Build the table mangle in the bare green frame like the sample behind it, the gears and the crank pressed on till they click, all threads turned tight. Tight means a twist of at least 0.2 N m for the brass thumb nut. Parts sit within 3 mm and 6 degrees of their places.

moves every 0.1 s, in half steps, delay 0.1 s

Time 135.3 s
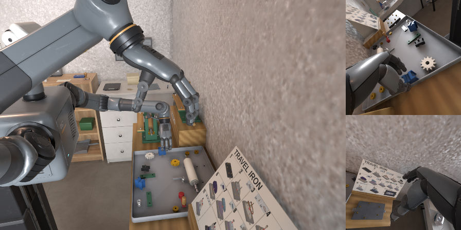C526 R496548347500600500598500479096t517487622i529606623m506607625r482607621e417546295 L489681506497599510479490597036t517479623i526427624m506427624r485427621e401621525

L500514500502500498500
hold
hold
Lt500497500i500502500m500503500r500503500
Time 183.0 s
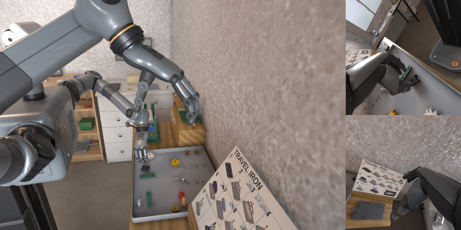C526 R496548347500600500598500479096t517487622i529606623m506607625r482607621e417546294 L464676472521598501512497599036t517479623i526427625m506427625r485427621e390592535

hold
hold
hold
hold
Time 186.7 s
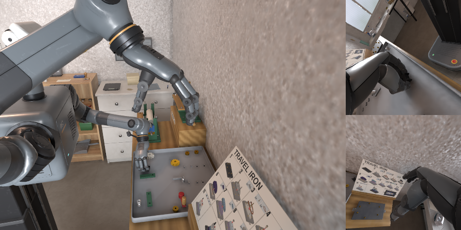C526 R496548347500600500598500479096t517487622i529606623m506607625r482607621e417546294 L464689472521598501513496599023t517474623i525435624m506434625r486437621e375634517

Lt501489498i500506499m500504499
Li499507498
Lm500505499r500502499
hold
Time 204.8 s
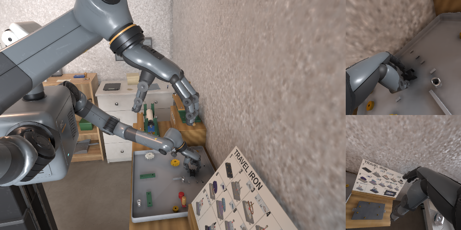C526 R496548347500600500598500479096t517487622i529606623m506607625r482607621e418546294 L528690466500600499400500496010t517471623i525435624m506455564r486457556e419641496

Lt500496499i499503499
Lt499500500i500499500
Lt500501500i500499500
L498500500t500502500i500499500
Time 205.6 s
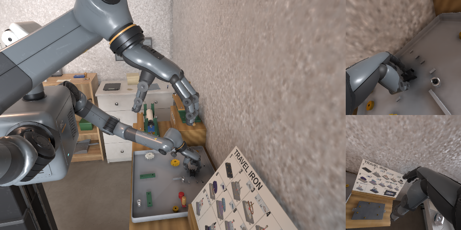C526 R496548347500600500598500479096t517487622i529606623m506607625r482607621e417546294 L528690466500600499400500496017t516476623i526431625m506455564r486457556e418641496

Lt501502500i500499500m500502507r500501505
Lt501502500m500501508r500501505
Lm500500506r500501506
Li500499500m500499504
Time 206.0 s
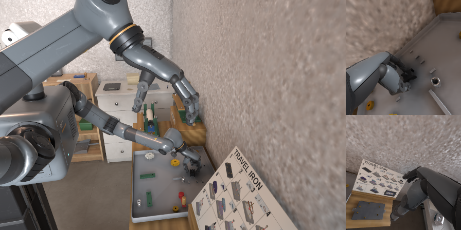C526 R496548347500600500598500479096t517487622i529606623m506607625r482607621e418546294 L528690466500600499400500496019t517478623i526429625m506457571r487458561e418641496

Lr500501504
hold
L500498500m500500501
L500484500r500500501
L500468500
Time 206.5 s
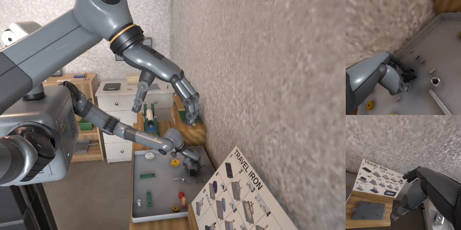C526 R496548347500600500598500479096t517487622i529606623m506607625r482607621e418546294 L528690466500600499400500496020t517479623i526428625m506456574r487460566e418641496

L502462500
L500464502
L500476500
hold
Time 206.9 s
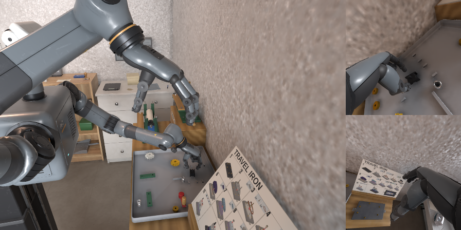C526 R496548347500600500598500479096t517487622i529606623m506607625r482607621e418546294 L528683466500600499400500496020t517479623i526428625m506456575r487460567e419640498

hold
hold
Lt500501501i500498501m500500501
Lt500508502i501490502m500499511r500501505
Lt500520502i502480502m500486533r500498525
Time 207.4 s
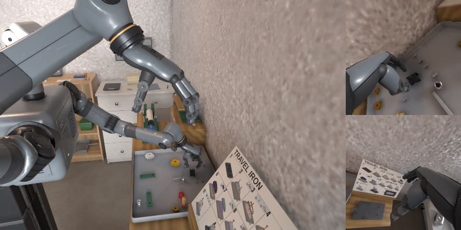C526 R496548347500600500598500479096t517487622i529606623m506607625r482607621e418546294 L528682466500600499400500496022t517479624i526427625m506456575r487460567e419639498

Lt500528499i503471499m500456546r499472549
Lt500526497i502477497m500442537r496446548
Li501486497m500456517r495437528
Lm500476501r497461507
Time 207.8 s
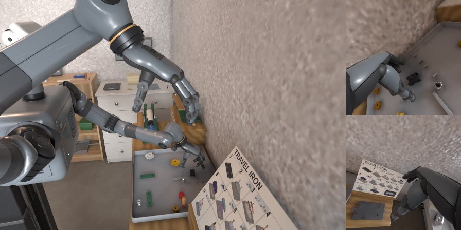C526 R496548347500600500598500479096t517487622i529606623m506607625r482607621e418546294 L528682466500600499400500496088t517508623i529398625m506410625r485425621e419639498

Lm500489499r498480498
hold
L500494500t500496501i499509501m500508500r500504499
L500482498502504504500t500490501i499515501m500512500r501511500
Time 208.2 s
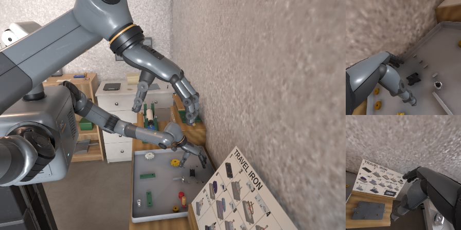C526 R496548347500600500598500479096t517487622i529606623m506607625r482607621e418546294 L528682466500600499400500496096t517512622i529395624m506394624r482394621e419640498

L502474496502508508500t500488501i499514500m500512500r501512500
L502474494500510510500t500486501i499512500m500511500r501512500
L502486494500510508500t500487500i499512500m500512500r501512500
L500504496t500487500i499513500m500512500r501512500
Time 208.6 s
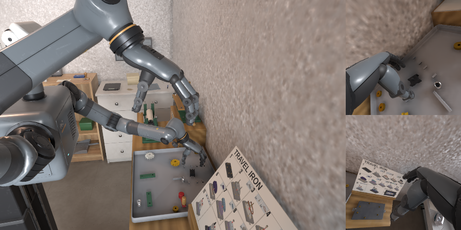C526 R496548347500600500598500479096t517487622i529606623m506607625r482607621e418546294 L528677465495600500400495502071t517498624i527413625m506410624r484410621e422637499

L500514500500502502500t500488500i499512500m500512500r501512500
L500510500t500489500i500505500m500511500r501511500
Lt500491500i500505500m500505500r500505500
Lt500498500m500504500r500504500
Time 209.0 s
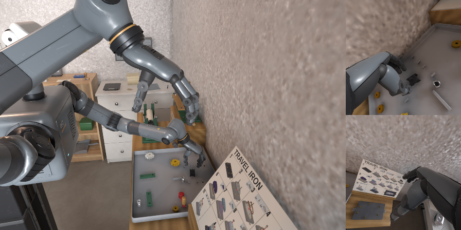C526 R496548347500600500598500479096t517487622i529606623m506607625r482607621e418546294 L528679465493600500400493504043t517484624i526425625m506425624r485424621e423637498

Lt500498500
Lr500502500
Lt500493499i500504500m500502500
Lt500499500i500501500m500501500
Lt500494499i500503500m500502500
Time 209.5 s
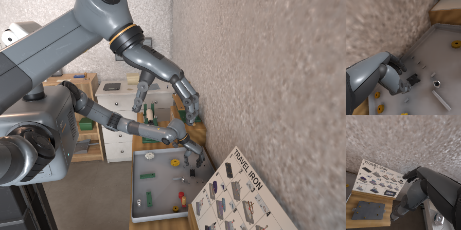C526 R496548347500600500598500479096t517487622i529606623m506607625r482607621e418546294 L528679465493600500400493504036t517480624i526428625m506427624r485427621e423637498

L500506500t500501500i500498500m500499500
L498518500m500499500
L498530500m500499500
L500540502500500502500
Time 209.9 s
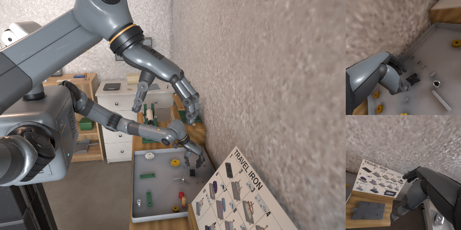C526 R496548347500600500598500479096t517487622i529606623m506607625r482607621e418546294 L528680465493600500400493504033t517477623i526429625m506428624r485427621e423637498

L500542502
L498534500
L498520500
hold
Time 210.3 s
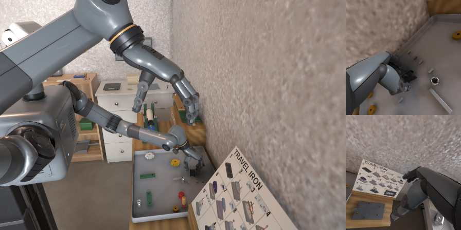C526 R496548347500600500598500479096t517487622i529606623m506607625r482607621e418546294 L528689465492600500400492504035t517478623i526428625m506427624r485427621e422639496

L500502500
Lt500498500i500502500m500503500r500503500
Lt500496500i500505500m500505500r500505500
Lr500505500
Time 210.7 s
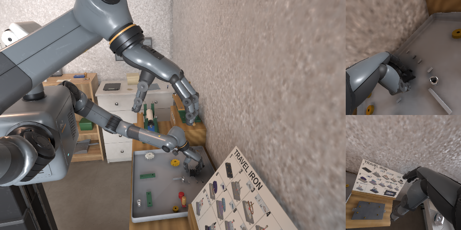C526 R496548347500600500598500479096t517487622i529606623m506607625r482607621e418546294 L528690465492600500400492504033t517478623i526429625m506429624r485428621e422639496

Lt500496500i500505500m500505500r500505500
hold
Lt500497500
Lt500498500m500500499r500505500
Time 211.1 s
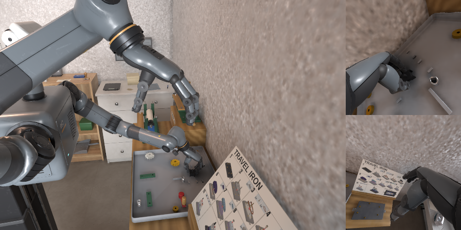C526 R496548347500600500598500479096t517487622i529606623m506607625r482607621e418546294 L528690465492600500400492504024t517474623i525434625m506434625r486434621e422639496

Lt500493498i500503499m500501499
Lt501490497i500506498m500502499
Lm500503499
Lt501491498i499507498m500505499r500501500
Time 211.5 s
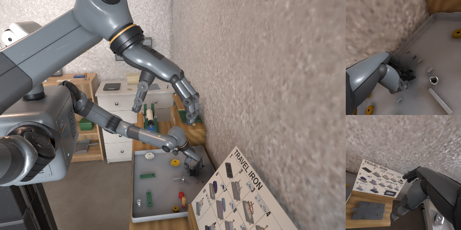C526 R496548347500600500598500479096t517487622i529606623m506607625r482607621e418546294 L528690465492600500400492504022t517472623i525434624m506433624r486438621e422639496

hold
Lm500504499
L500496500
L500484500
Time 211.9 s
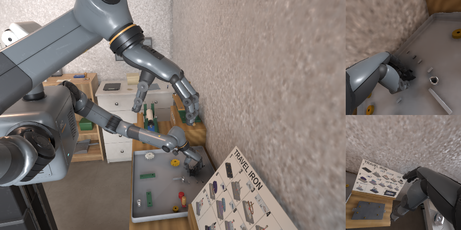C526 R496548347500600500598500479096t517487622i529606623m506607625r482607621e418546294 L528690465492600500400492504022t517472623i525435624m506434624r486439621e422639496

L498468504
L489452518500494500500
L480440537500486500500e482490533
L467440561500476500500
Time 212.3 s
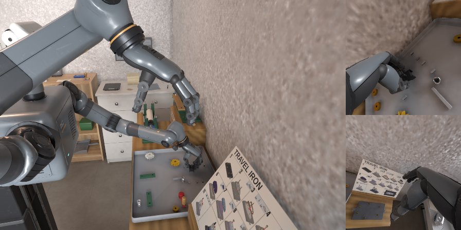C526 R496548347500600500598500479096t517487622i529606623m506607625r482607621e417546294 L527682467492600500400492501022t517472623i525435624m506434624r486439621e422638498

L458442578500470500500
L454446586500468500500
L456446588500468500500
L456446588502468502500
